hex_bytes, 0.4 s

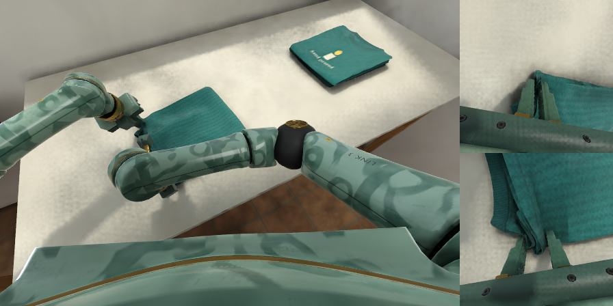R -162 492 171, -3 96 28, 84 -13 53, 31. L -297 481 366, 8 93 36, 82 -26 51, 8. Base. Camera 1310, 0 89 47, 100 0 0

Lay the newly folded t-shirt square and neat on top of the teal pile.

7FD84380771980E7BED57800800800800800800ED1800800800
